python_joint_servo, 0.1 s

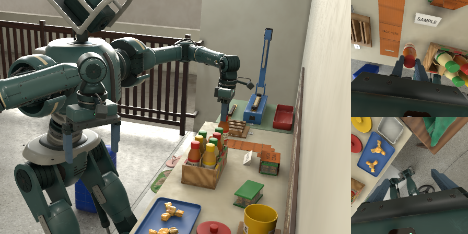R joints 108 72 -85 119 -74 107 -110, 359 -311 259, -1 -1 -100, -35 -94 1, 110. L joints 93 85 -90 114 -89 93 -136, 368 408 149, -1 0 -100, 26 -96 0, 28. Torso joints 367. Base. Camera 1011 -1000 703, -49 80 -35, 84 54 5
right.servo_j([1.881, 1.250, -1.486, 2.078, -1.293, 1.860, -1.914])
right.gripper.move(0.110)
left.servo_j([1.624, 1.481, -1.577, 1.989, -1.546, 1.617, -2.367])
left.gripper.move(0.028)
torso.move(0.367)
base.move(0.000, 0.000, 0.000)

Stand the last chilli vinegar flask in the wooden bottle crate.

left.servo_j([1.694, 1.458, -1.492, 1.963, -1.479, 1.757, -2.362])
left.gripper.move(0.022)
